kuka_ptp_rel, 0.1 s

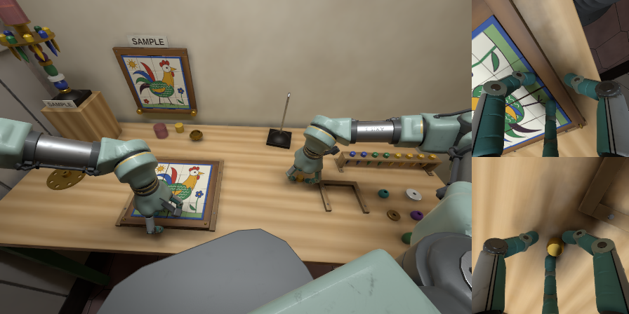R joints 84 73 -105 120 -138 86 61, 409 -401 18, 14 -10 -98, -82 54 -17, 41, tips 0 -28 147, 25 14 147, -25 14 147. L joints 104 18 -126 113 -104 68 -134, 408 78 38, -5 2 -100, -91 41 6, 49, tips 0 31 147, 29 -16 147, -29 -16 147. Torso joints 296. Base. Head -21 47. Camera 99 -31 570, 63 -24 -73, -36 -93 0

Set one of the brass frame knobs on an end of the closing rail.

R: GRIP(41.6)
L: PTP_REL {A1 0.68, A2 0.38, A3 0.80, A4 -1.33, A5 2.02, A6 1.34, A7 0.65}
L: SET_index({index_x -2.3, index_y 0.7, index_z -0.2})
L: SET_middle({middle_x 2.2, middle_y 0.4, middle_z -0.3})
